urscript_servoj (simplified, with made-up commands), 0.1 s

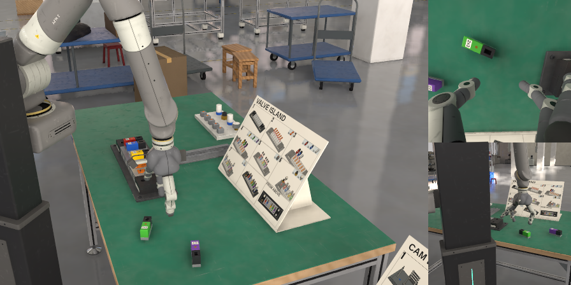R joints 88 37 9 129 -25 18 -105, 135 -388 72, 0 0 -100, 77 64 1, 83, tips 0 -54 176, 30 125 157, 0 52 178, -30 124 157. Torso joints 865. Base. Camera -910 -951 809, 84 33 -42, 37 -93 0
servoj([1.5363, 0.6399, 0.1635, 2.2583, -0.4325, 0.3115, -1.8387])
rq_move(116)
set_thumb([0.000, -0.054, 0.176])
set_index([0.030, 0.125, 0.157])
set_middle([0.000, 0.052, 0.178])
set_ring([-0.030, 0.124, 0.157])
set_torso([0.865])
set_base([0.000, 0.000, 0.0000])

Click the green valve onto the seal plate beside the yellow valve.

servoj([1.5336, 0.6124, 0.1597, 2.2703, -0.4296, 0.3287, -1.8319])
rq_move(115)
set_index([0.030, 0.124, 0.157])
set_middle([0.000, 0.053, 0.178])
set_base([0.000, 0.000, 0.0002])
